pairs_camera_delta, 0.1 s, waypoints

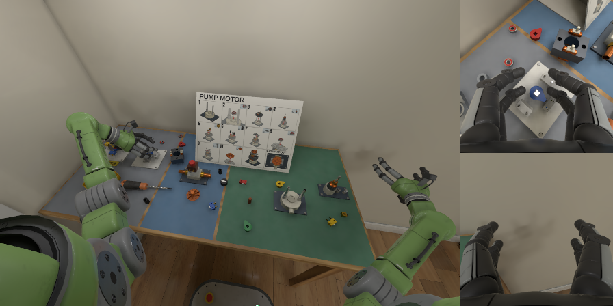R 666 60 694, 33 -60 73, 94 25 -22, 125, tips 18 -70 147, 18 71 147, -18 71 147, -18 -71 147. L -357 -21 795, 54 29 79, 50 64 -58, 36, tips 18 26 147, 18 -26 146, -18 -27 146, -18 27 146. Base. Camera 631, 0 -67 -75

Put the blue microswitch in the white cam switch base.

R: position x=-24 y=-21 z=-24 rotation rx=-1.9 ry=-7.0 rz=-6.6 grip=-26 thumb thumb_x=+0 thumb_y=+12 thumb_z=+0 index index_x=+0 index_y=-16 index_z=+0 middle middle_x=+0 middle_y=-16 middle_z=+0 ring ring_x=+0 ring_y=+16 ring_z=+0 | L: position x=+5 y=-39 z=-42 rotation rx=-0.1 ry=+0.0 rz=+0.0 grip=+1 thumb thumb_x=+0 thumb_y=+0 thumb_z=+0 index index_x=+0 index_y=+0 index_z=+0 middle middle_x=+0 middle_y=+0 middle_z=+0 ring ring_x=+0 ring_y=-1 ring_z=+0 | base forward=+0 left=-1 turn_left=+0.0
